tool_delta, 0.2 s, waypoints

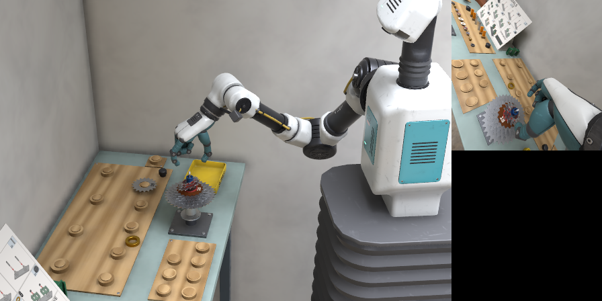R -95 998 1585, -6 100 -2, -92 -6 -40, 42, tips 16 6 121, 15 84 119, 6 43 74, -10 40 66, -21 39 59. Base. Camera 1208, 0 52 85, 100 0 0

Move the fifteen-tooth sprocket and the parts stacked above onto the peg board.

R503499502499496520488t501510487i500497492m500500500r499500499l500500500 B500500500
